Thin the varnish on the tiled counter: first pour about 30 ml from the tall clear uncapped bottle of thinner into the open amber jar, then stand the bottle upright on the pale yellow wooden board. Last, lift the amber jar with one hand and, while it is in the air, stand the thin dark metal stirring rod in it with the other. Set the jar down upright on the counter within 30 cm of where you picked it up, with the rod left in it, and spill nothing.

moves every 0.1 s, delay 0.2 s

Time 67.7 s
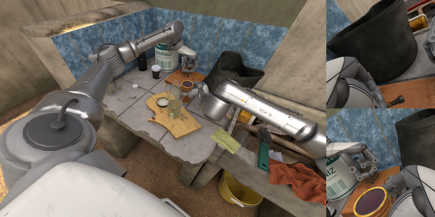C549 R525605373435549558567500574059t513514634i525588635m506590636r489588631e609577270 L533605413507600494401508511000t519455621i519442624m507453573r489455565e443562360

Rt498511499
Rt498511499
Rt498511499
Rt498511499
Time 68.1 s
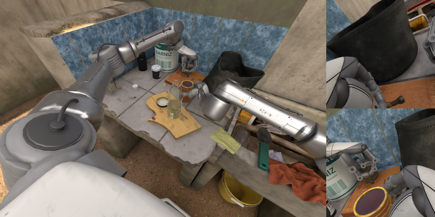C549 R525605373435549558567500574059t513514634i525588635m506590635r489588631e609577270 L533605413507600494401508511000t519455622i520442624m507453573r489455565e443562360

Rt498511499
Rt498511499
Rt498511499
Rt498511499
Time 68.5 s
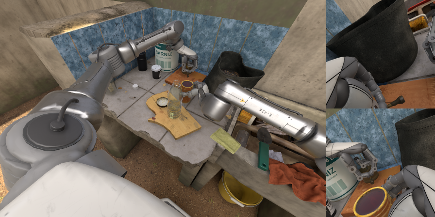C549 R525605373435549558567500574059t513514634i525588635m506590635r489588631e609577270 L533605413507600494401508511000t519455622i520442624m507453573r489455565e443562360

Rt498511499
Rt498511499 Li500502498
Rt498511499
Rt498511499
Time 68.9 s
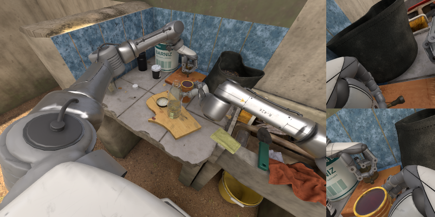C549 R525605373435549558567500574059t513514634i525588635m506590635r489588631e609577270 L533605413507600494401508511000t519455622i520442624m507453573r489455565e443562360

Rt498511499
Rt498511499 Lt500499499
Rt498511499
Rt498511499 L500498498t500500499i500501499m500500501r500500501
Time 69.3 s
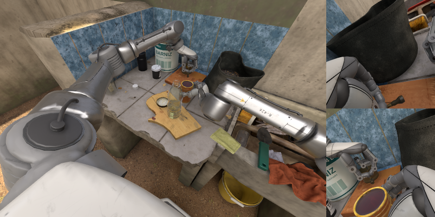C549 R525605373435549558567500574059t513514634i525588635m506590635r489588631e609577270 L533605413507600494401508511000t519455622i520442624m507453573r489455565e443562360

Rt498511499 L500496498t499507500i499495500m500500502r500501503
Rt498511499 L500494498500501500500t498514501i499488501m499500506r500501506
Rt497511499 L500492499499501500500t497515501i498486501m499500506
Rt497511499 L500492500497500500500i499491500m500501504r500500503
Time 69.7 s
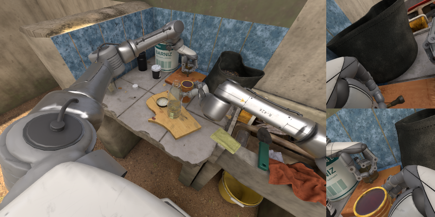C549 R525605373435549558567500574059t513514634i525588635m506590635r489588631e609577270 L533604413507600494401508511000t518459621i519439623m507453575r489456567e443562360

Rt497511499 L500493500495500501500t499504500m500500502
Rt497511499 L500495500494500501500
Rt497511499 L500496499494501501500t500499500
Rt497511499 L500497499496501501500
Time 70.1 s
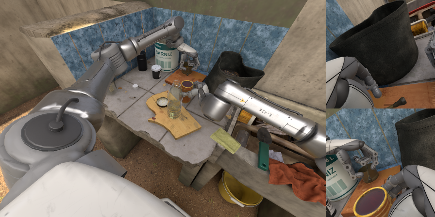C549 R525605373435549558567500574059t513514634i525588635m506590635r489588631e609577270 L533602413506599489401508512014t516471622i518427624m507453580r489456571e446560360

Rt497511499
Rt497511499
Rt497511499
Rt497511499
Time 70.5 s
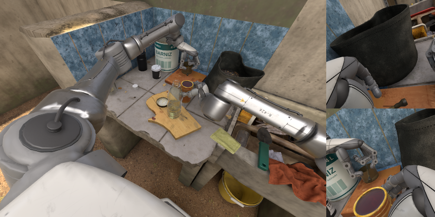C549 R525605373435549558567500574059t513514634i525588635m506590635r489588631e609577270 L533601413505598484401508512014t516470622i518427624m507453581r489456571e450559360

Rt497511499m500499500
Rt497511499
Rt497511499
Rt497511499m500498500
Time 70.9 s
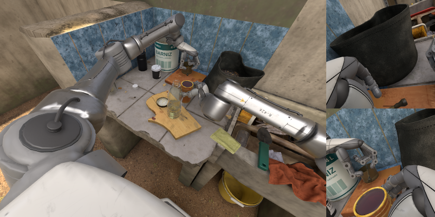C549 R525605373435549558567500574059t513514634i525588635m506590635r489588631e609577270 L533601413505599484401507512014t516470622i518427624m507453581r489456571e450559360

Rt497511499
Rt497511499
Rt497511499
Rt497511499
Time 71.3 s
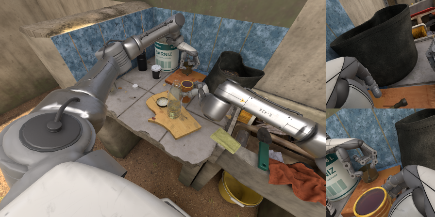C549 R525605373435549558567500574059t513514634i525588635m506590635r489588631e609577270 L533601413505599484401507512014t516470622i518427624m507453581r489456571e450559360

Rt497511499
Rt497511499
Rt497511499
Rt497511499
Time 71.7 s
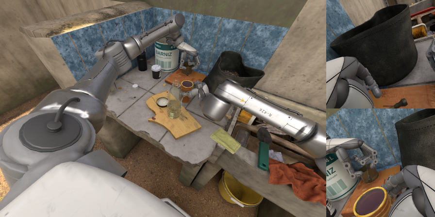C549 R525605373435549558567500574059t513514634i525588635m506590635r489588631e609577270 L533601413505599484401507512014t516470622i518427624m507453581r489456571e450559360

Rt497511499
Rt497511499i499494500 L500499498500500501500
Rt497511499 L500500498500501502500
Rt497511499 L500501497501502504500
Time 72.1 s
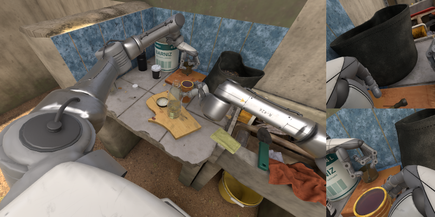C549 R525605373435549558567500574059t513514634i525588635m506590635r489588631e609577270 L533601413505599484401507512014t516470622i518427624m507453581r489456571e450559360

Rt497510499 L500502497501503507500t500499500
Rt497510499 L500504497502503508500t500499500
Rt497510499 L500505497502503507500t500497499i500502499m500500499r500500499
Rt497511499 L499505497501502505500t500499500i499500500r500500501
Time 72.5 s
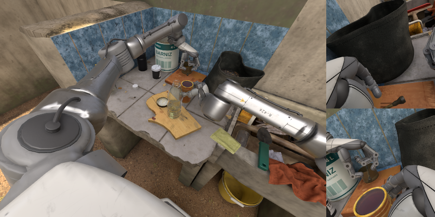C549 R525605373435549558567500574059t513514634i525588636m506590635r489588631e609577270 L532603413498599484401500515013t516470622i518427624m507453581r489456571e453558361

Rt497511499 L499504497501501504500t500498500i500503500r500500501
Rt497511499 L499503497t500498500i500501500r500501500e508497501
Rt497510499 L500501498t500500501i500499500m500500501r500500499
Rt497510499 L500500498t500500501i500499500r500500499
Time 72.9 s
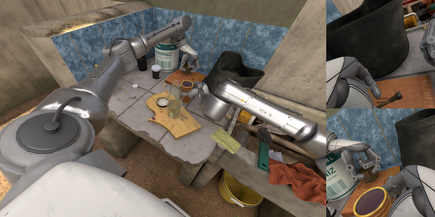C549 R525605373435549558567500574059t513514634i525588636m506590635r489588631e609577270 L532605413490599486402493518010t517468622i518429624m507453580r489456572e456558361

Rt497511499 Lt500497499i500503499m500500499
Rt497511499 Lt500500499i500499500m500499500r500500501
Rt497511499 Lt500499500i500502501
Rt497510499 L500498498t500497501i500503501m500500501
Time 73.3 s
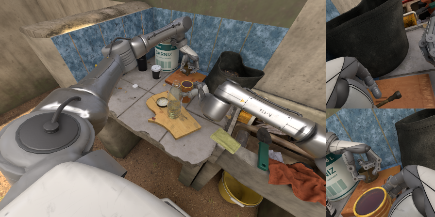C549 R525605373435549558567500574059t513514634i525588636m506590635r489588631e609577270 L532606413490599486402493518008t517466622i518429623m507453579r489457571e456557361

Rt496510499
Rt496510499 Lt501495500i501505500
Rt496511499 Lt501494500i501505500
Rt496511499 Lt501494500i501505500
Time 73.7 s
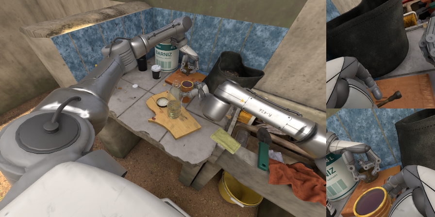C549 R525605373435549558567500574059t513514634i525588636m506590635r489588631e609577270 L532606413490599486402493518005t517463623i518431624m507453580r489457572e456557361

Rt496511499 Lt501495500i500505500
Rt496510499 Lt501495500i500505500
Rt496510498 Lt500499500i500503500
Rt496510498 Lt501497498i501503497m500500499r500500499
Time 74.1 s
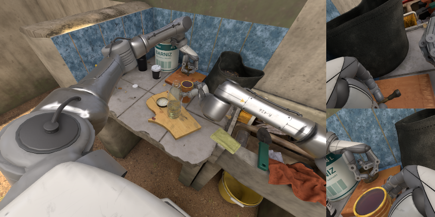C549 R525605373435549558567500574059t513514634i525588636m506590635r489588631e609577270 L532606413490599486402493518000t518457623i519436625m507453580r489457572e456557361

Rt496511499 Lt501494497i501506496m500500497r500500497
Rt496511499 Lt500493497i501507496m500500496
Rt496511499 Lt500493498r500500497
Rt496511499 Lt500494498m500500497r500500497
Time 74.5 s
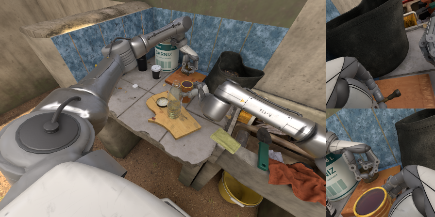C549 R525605373435549558567500574059t513514634i525588636m506590635r489588631e609577270 L532606413490599486402493518000t519456622i519438624m507453578r489457570e456557361

Rt496511499 Lt500494498m500500497r500500497
Rt496511499 Lt500494497m500500497r500500497
Rt496511499 L500498497t500494497m500500497r500499497
Rt496511499
